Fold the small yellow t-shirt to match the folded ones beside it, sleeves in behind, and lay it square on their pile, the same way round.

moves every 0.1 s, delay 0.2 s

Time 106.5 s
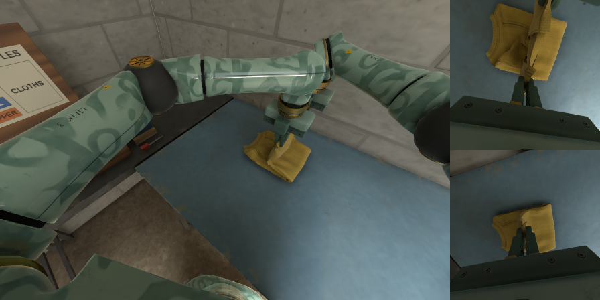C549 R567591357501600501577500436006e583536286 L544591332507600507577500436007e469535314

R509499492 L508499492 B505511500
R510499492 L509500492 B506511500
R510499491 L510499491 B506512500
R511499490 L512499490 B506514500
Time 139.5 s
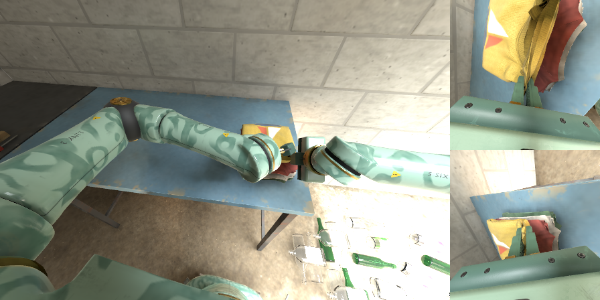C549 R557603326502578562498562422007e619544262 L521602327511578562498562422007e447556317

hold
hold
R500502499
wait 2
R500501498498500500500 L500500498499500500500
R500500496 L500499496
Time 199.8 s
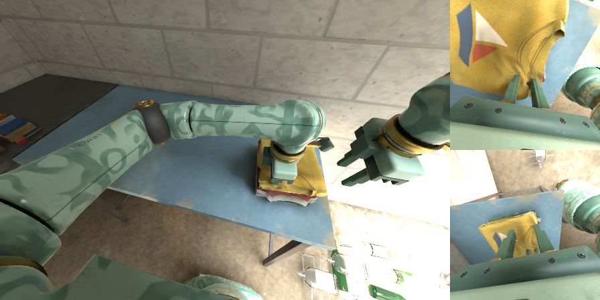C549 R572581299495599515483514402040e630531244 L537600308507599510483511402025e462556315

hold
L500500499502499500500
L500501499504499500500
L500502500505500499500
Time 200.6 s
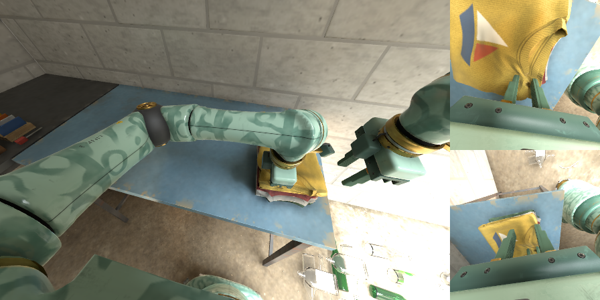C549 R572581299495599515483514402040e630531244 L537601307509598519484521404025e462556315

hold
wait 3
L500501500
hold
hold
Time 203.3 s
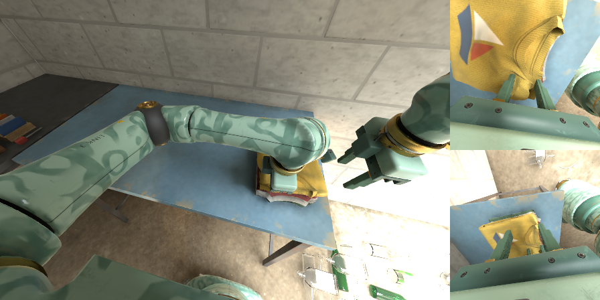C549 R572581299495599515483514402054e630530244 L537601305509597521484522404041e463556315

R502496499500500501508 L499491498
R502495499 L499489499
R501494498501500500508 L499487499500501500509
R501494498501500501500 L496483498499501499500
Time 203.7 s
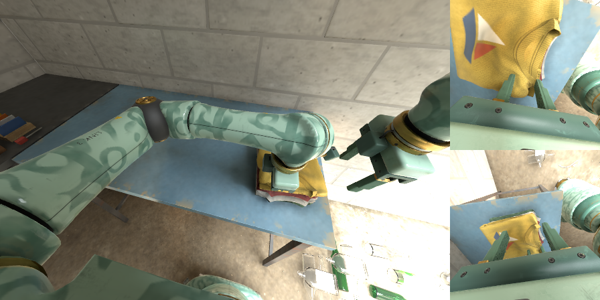C549 R573579298494599515483514402078e631530243 L537597305509597521484523404044e463552315

R502494499500499501508 L492479497499500498512
R502494499 L489476498500500497500
R502495498500500501504 L485475498500501497512e484486505
R502495498 L482477497499500498500e482488504
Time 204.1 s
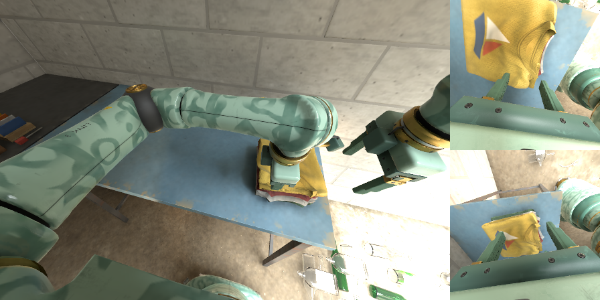C549 R574576298493599515483514402086e631529241 L534589304512597521484523404062e459546317

R502494499500500501500 L481482498499499498512
R502494499 L478485498499499498500
R502495499500500501500 L474486499499498498504
R502494499 L471487499499498498500
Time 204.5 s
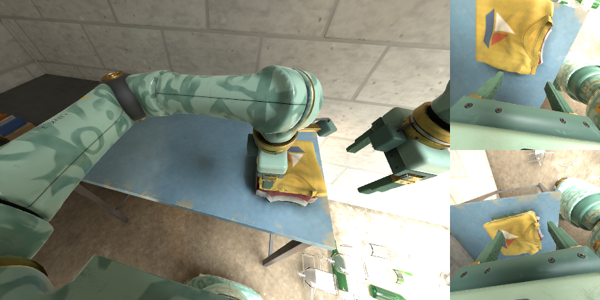C549 R575575298491598515483514402090e632529240 L525581304516597520485522404086e450541319

R502494498501500501500 L470489499499498498500
R501495498 L470491500499498498500
R501496499 L470493500e468500498
R501496499 L471495500499499499500
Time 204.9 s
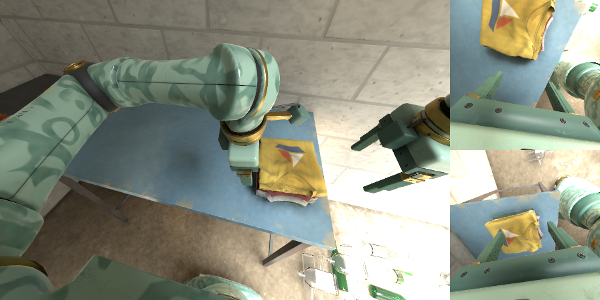C549 R576572297490598516483514403090e632529238 L512576304519596519489521403090e436538319

R501496499500499501500 L474496500499498499500
R501497499 L477497500
R501498499 L481498500500499500500
L489499500
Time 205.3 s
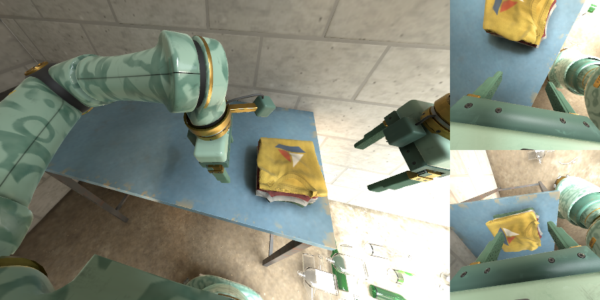C549 R576571297489598516484514402090e633528237 L501573304520596519491521403090e423538317

hold
L500500499500500500500
hold
hold
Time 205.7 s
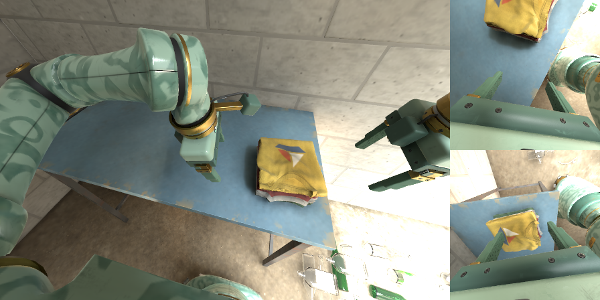C549 R576570297489598516484514402090e632528237 L498573304521596519492521403090e420538316

hold
hold
hold
hold
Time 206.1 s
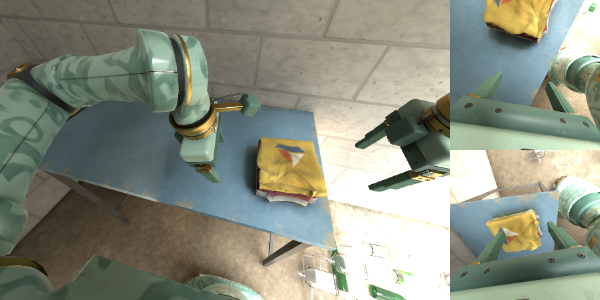C549 R576570297489598516484514402090e633528237 L498573304521596519492521403090e420538316

hold
hold
hold
hold
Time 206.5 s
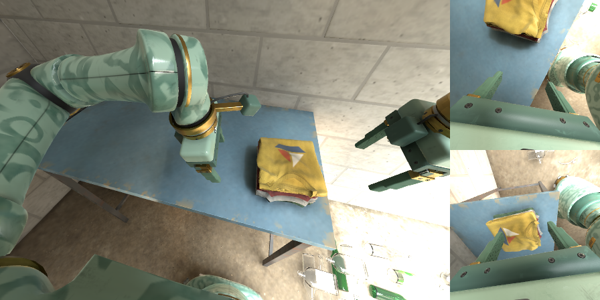C549 R576570297489598516484514402090e633528237 L498573304521596519492521403090e420538316

done
